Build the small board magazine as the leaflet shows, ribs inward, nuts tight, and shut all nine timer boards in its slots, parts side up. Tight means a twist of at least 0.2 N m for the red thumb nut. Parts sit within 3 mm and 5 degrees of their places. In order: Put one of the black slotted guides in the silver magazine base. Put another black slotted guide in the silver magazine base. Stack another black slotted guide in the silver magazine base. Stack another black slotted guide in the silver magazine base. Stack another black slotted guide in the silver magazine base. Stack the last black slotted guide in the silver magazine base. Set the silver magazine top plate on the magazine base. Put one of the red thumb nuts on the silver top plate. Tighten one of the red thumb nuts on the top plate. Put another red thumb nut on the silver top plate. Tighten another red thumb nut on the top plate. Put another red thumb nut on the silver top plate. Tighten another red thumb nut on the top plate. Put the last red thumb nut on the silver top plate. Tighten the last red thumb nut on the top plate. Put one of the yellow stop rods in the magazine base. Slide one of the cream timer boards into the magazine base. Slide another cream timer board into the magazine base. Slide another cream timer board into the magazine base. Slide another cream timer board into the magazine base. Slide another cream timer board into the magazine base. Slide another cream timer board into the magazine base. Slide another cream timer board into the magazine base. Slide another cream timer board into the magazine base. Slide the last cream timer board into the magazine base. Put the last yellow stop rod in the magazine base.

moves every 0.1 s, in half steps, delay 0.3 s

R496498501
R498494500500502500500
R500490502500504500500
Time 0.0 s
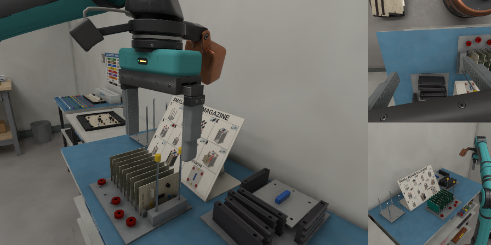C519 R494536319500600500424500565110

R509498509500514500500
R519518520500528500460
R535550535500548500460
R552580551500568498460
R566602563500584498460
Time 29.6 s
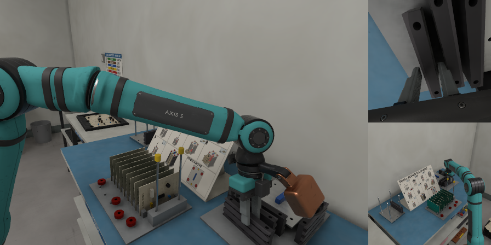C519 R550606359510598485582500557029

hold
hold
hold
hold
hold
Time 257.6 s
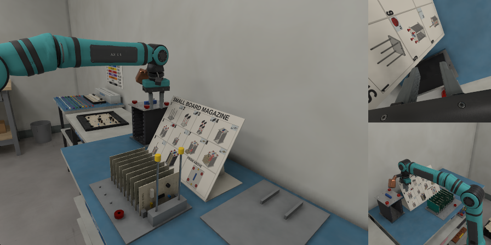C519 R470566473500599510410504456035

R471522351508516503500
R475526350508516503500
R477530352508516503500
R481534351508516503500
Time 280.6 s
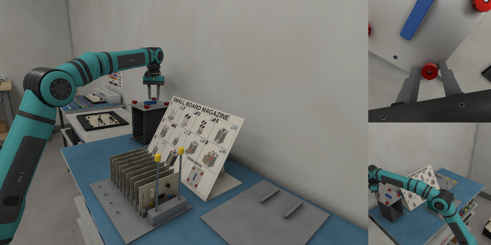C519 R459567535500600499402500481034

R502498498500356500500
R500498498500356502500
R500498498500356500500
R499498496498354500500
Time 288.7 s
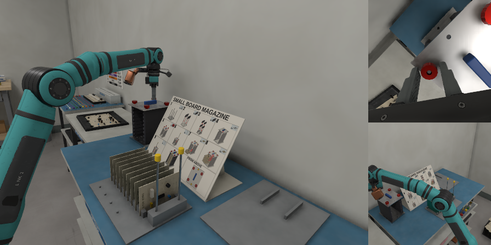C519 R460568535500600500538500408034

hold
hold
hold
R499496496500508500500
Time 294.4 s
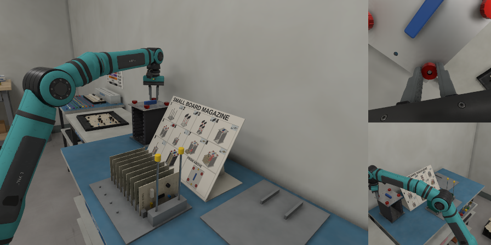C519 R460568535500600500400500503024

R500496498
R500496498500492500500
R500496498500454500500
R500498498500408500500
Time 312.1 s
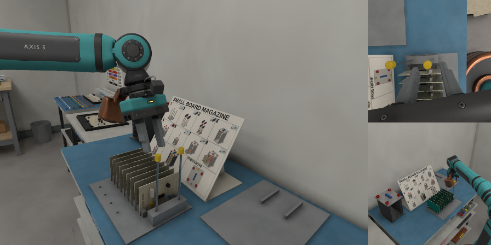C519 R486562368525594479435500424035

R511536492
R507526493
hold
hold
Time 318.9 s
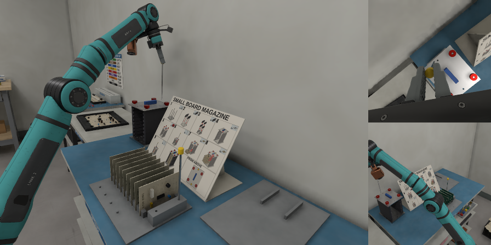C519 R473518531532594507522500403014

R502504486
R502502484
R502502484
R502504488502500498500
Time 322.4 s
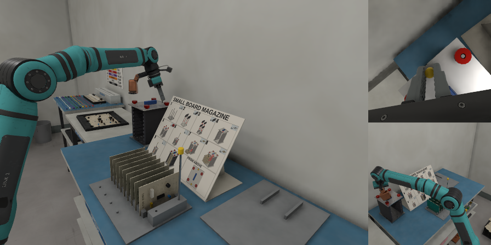C519 R474565527533594509522501403014

R499508496
R499508496
R499506496
hold
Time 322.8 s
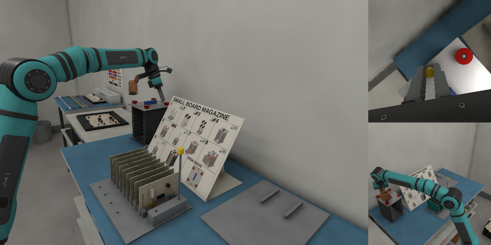C519 R474567528533594508522501403014

R500500498
hold
hold
hold
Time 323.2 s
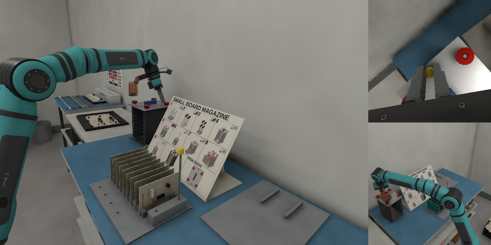C519 R474568528533594508522501403014

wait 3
R500496498500500500515
R500496498500500500512
hold
R500498498
hold
hold
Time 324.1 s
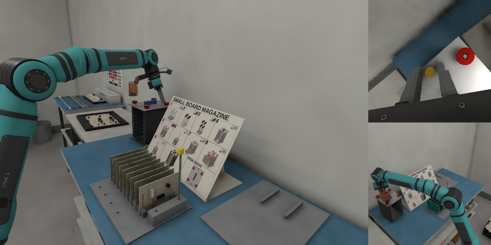C519 R474568528533594508522501403026

R495486497
R491472495
R489448493
R489432492
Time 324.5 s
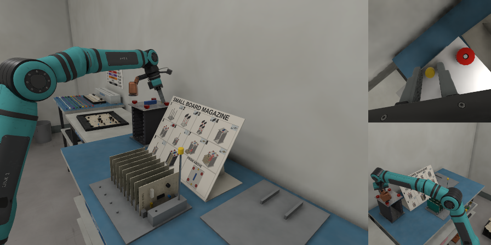C519 R474568528533594508522501403026

R497432496
R506444501
R510470503
R510490501
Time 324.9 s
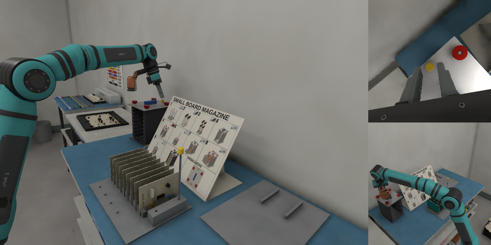C519 R472559527533594508523501403026

R504502499
hold
R500500498
hold
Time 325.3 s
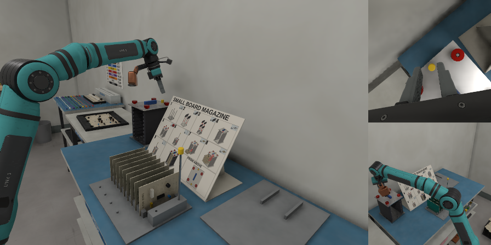C519 R474556528533594508522501403026

hold
B497502500
B489508500
B477517500
B465525500
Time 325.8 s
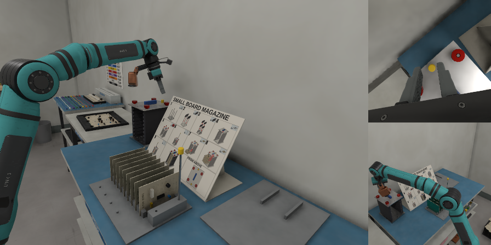C519 R474556528533594508522501403026

B457531500
B453534500
B453534500
B456532500
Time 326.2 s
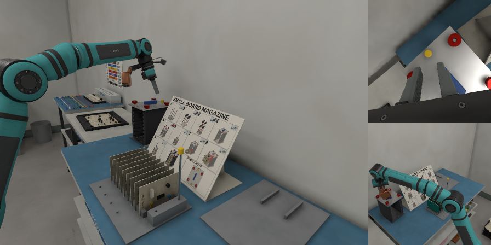C519 R460556524533594508522501403026

B463527500
B472520500
B484512500
hold
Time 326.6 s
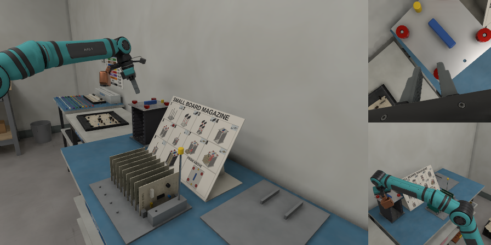C519 R436556518533594508522501403026

hold
hold
hold
R499488494502502498500
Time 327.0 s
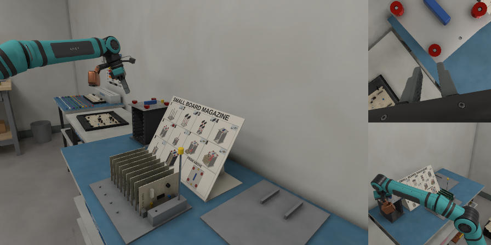C519 R429556517533594508522501403026

R502484488506506497500
R506488469511514492500
R508498446517526490491
R514512415526540482500
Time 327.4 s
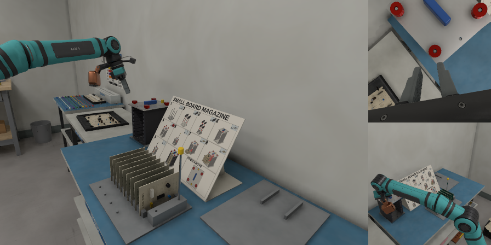C519 R430555517534594508522501402026

R520522388537550479500
R523528367547556477500
R524530355555558476500
R523534353559556477500
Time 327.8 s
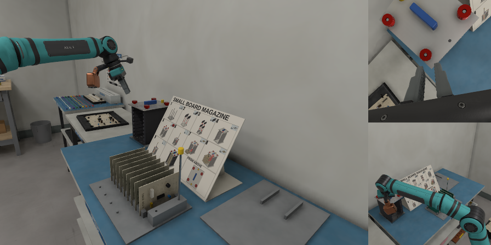C519 R431556508542590512506510401017

R523534351564554481500
R523534351566550484500
R521534352569546486500
R521534352571542490500
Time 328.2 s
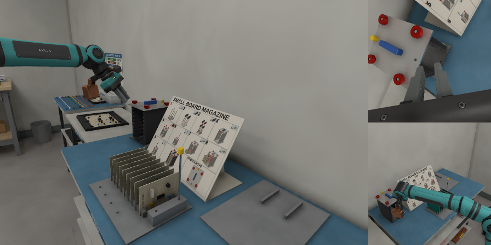C519 R436562485559578522478541411017

R519534352574538492500
R519534350576534495500
R519534350576532497500
R517534350575530501500
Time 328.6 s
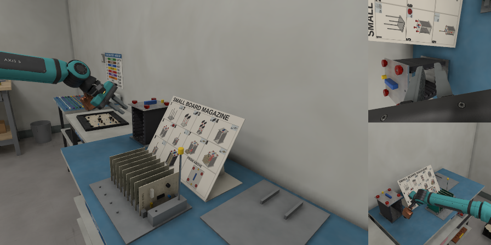C519 R440567461571562532462573443017

R517534352576528505500
R519536352576524509500
R523536351574522512500
R527536353573520516500
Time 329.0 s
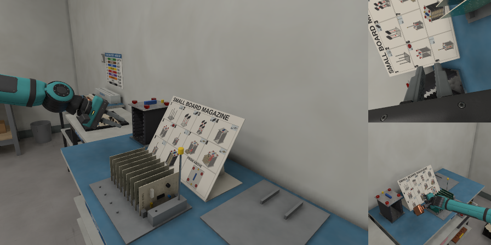C519 R444573436579545542456589486017

R534532356572520520500
R538532357570518524500
R545532360570516526500
R549534364571512528500
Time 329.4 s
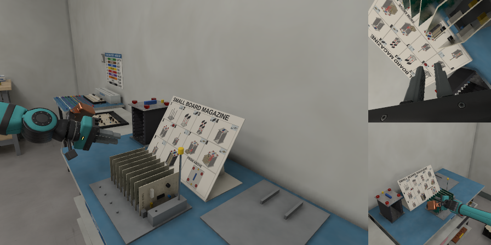C519 R448580413581531549450582530017

R556536367569510533500
R558538368570508536500
R559536372568504539500
R555532387562502538500
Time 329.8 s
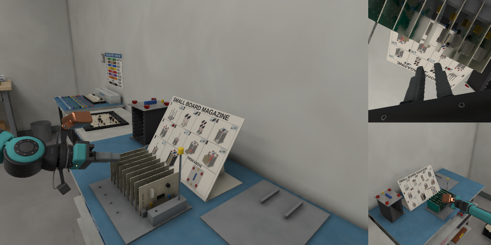C519 R455586390581523554443554562017

R546526409551500531500
R538518440536498523500
R530510471520498513500
R521502491511498507500
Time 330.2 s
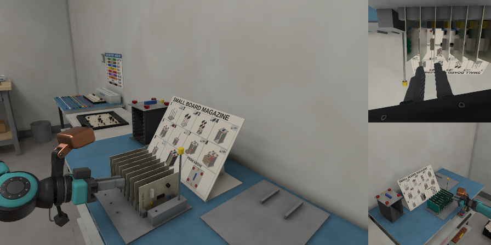C519 R464592371577519561437513576017

hold
hold
hold
hold
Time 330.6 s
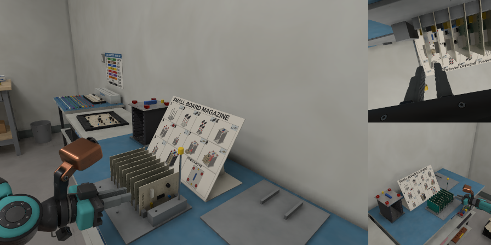C519 R469594365575517564435497576017

hold
hold
R496496503
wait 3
R505502505
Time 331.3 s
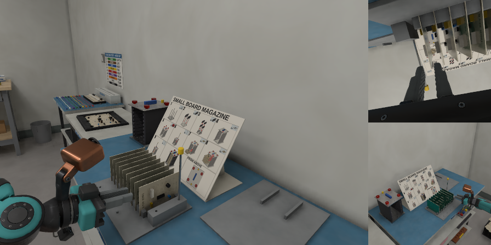C519 R469594366575517564435497576017

R512508514
R528514526
R537518533
R537516533
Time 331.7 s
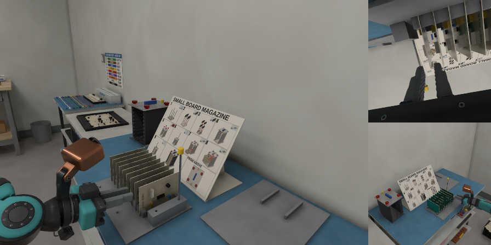C519 R470595367575517564435497576017

R528510526
R516504516
hold
hold
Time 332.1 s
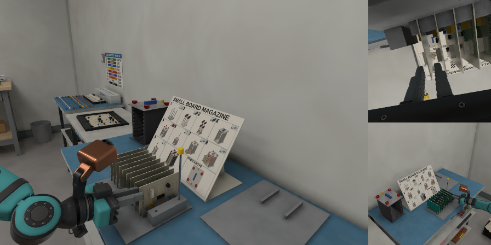C519 R476598372575517564435497576017

hold
hold
R498498500500500500483
hold
hold
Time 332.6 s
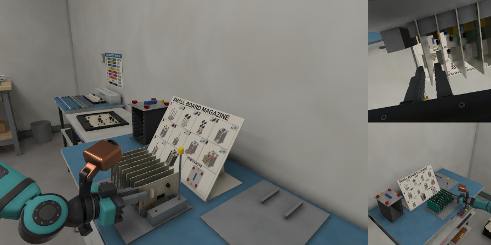C519 R477598373575517564435497576017

hold
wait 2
R491486495
R484474490
R477458483
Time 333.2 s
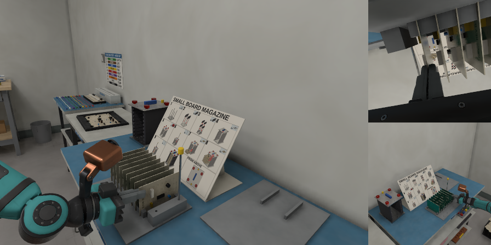C519 R477598373575517564435497576001

R473450480500500498500
R473448484495500497500
R475444492493500493500
R479422507484502486500
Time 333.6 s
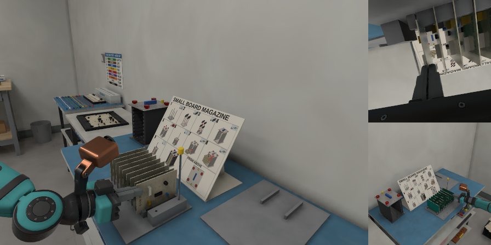C519 R475593371575517564435498576001

R481402523477502479500
R476392544470502472500
R466402561465502469500
R454432585463502467500
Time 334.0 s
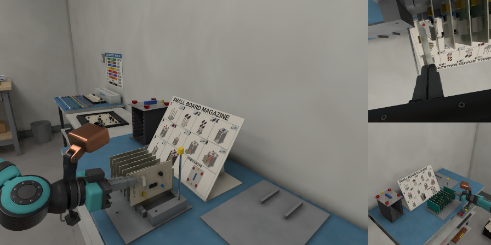C519 R471582371576517562436508576001

R440464605461502467500
R431494623461502467500
R426512632461502469500
R429520625464500473500
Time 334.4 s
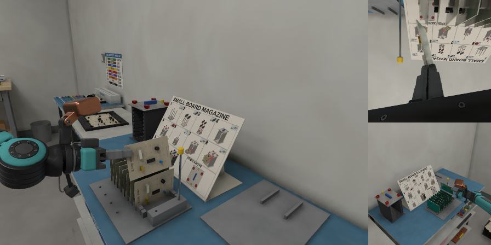C519 R465570384580516558441535573001

R435522612466500477500
R442522601471498480500
R445520597473498482500
R447518592473498484500
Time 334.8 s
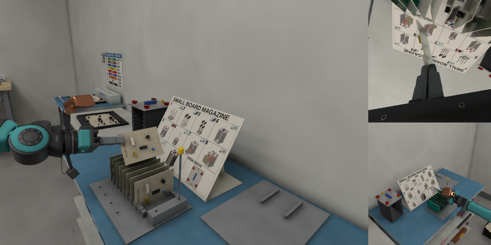C519 R454572404583514553450559563001

R448516590473498484500
R449516592473496484500
R447518594473496484500
R444518601473496484500
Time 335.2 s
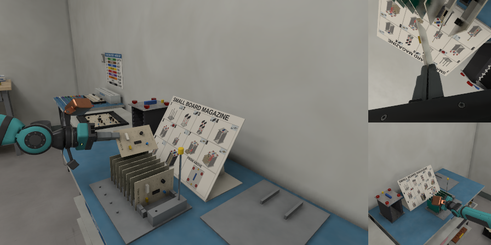C519 R446575420585514551456573553001

R437520612469494482500
R429524627465494481500
R424528636463492479500
R423536638460492477500
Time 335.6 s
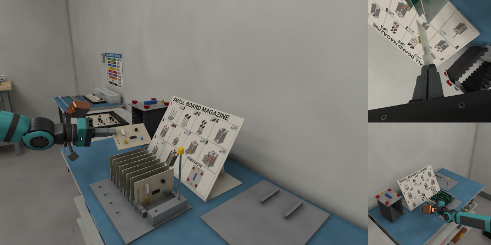C519 R437578436585514551463584539001

R428552635460490477500
R434570629460490477500
R444590617461488479500
R454604604463488481500
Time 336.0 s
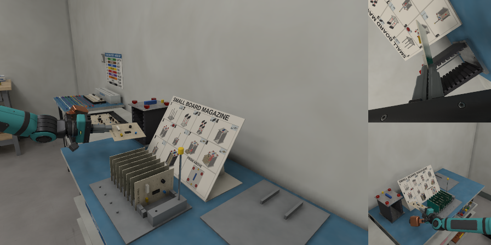C519 R425584459585515551473594518001

R465598584469490482500
R475582566476492485500
R488552546484494490500
R500526530
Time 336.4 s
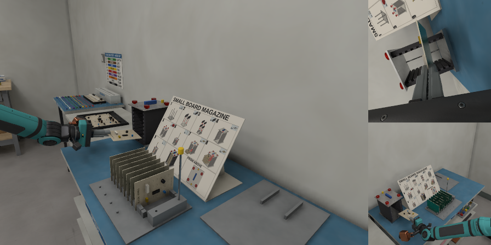C519 R417600477584516552483598496001

R507508517
R505502507
hold
R500498498500498500500
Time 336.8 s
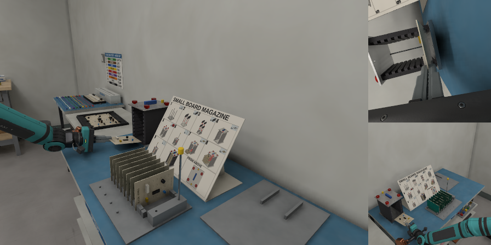C519 R416607484583517553488599489001

hold
hold
hold
hold
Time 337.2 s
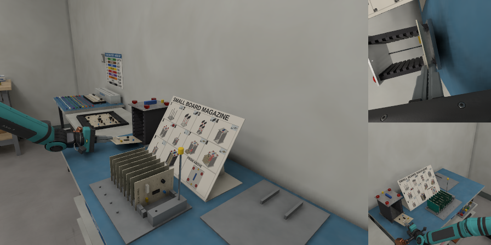C519 R416608484583517554488599488001

hold
hold
R500496498
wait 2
R500498500500502500500
R503498504
R505498507
R507496509
R509496509
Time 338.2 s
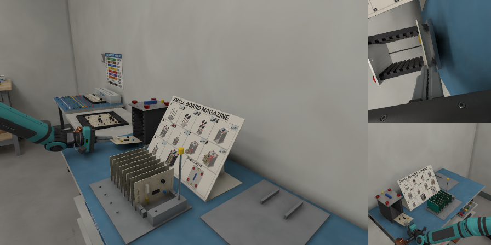C519 R416608484583517554487599488001

R509496509
R509498509
R509498507
R509498505
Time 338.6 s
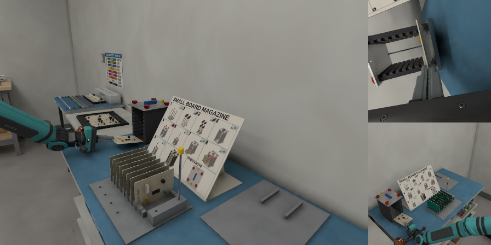C519 R417608486583517553487598488001

hold
hold
hold
hold
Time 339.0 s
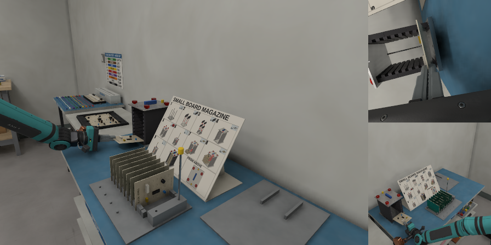C519 R419608487583517553487598488001

R500498498500500500514
R500498498500500500512
hold
hold
hold
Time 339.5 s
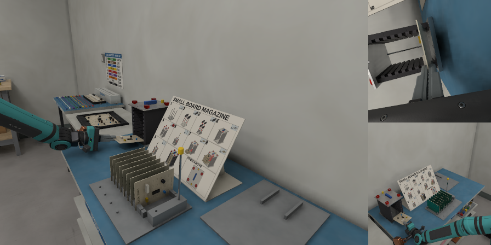C519 R419608487583517553487598488015

hold
R500504500495500507500
R500512502488500514500
R504522501479500521500
R507528505474500528500
R514524512479500523500
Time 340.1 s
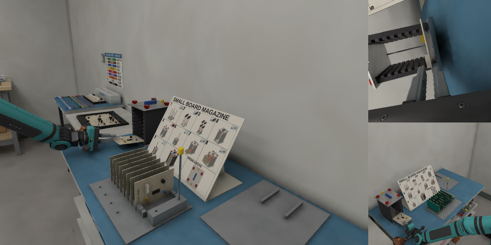C519 R419608487583519553486598487013

R523516523486500518500
R533508532493500509500
R540502537
R542500538
